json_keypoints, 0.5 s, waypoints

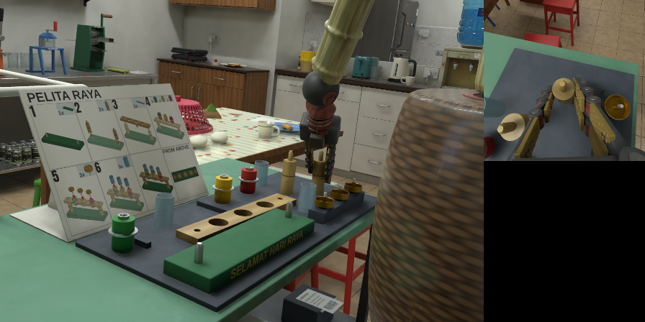R 584 -438 82, 24 -55 -80, -92 -40 0, 32. Camera -76 680 410, 62 -75 -25, -75 -65 9
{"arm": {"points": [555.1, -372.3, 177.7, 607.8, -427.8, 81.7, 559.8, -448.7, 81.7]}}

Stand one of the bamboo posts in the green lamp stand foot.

{"arm": {"points": [553.3, -366.6, 222.6, 600.9, -423.4, 125.9, 561.7, -440.5, 126.1]}}
